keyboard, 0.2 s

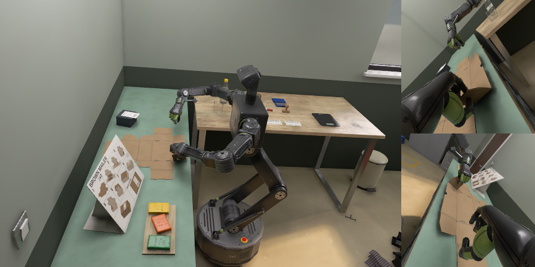R -74 1038 1897, -7 98 -20, -26 -21 -94, 21, tips 16 21 106, 17 72 108, 6 43 74, -10 40 66, -21 39 60. L -46 1089 1571, -16 95 27, 19 29 -94, 0, tips 18 -36 106, 20 -50 106, 7 -45 62, -10 -43 56, -22 -42 50. Base. Camera 1130, 5 50 86, 100 -9 0

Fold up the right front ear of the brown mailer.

R> a1 L> a1 f1
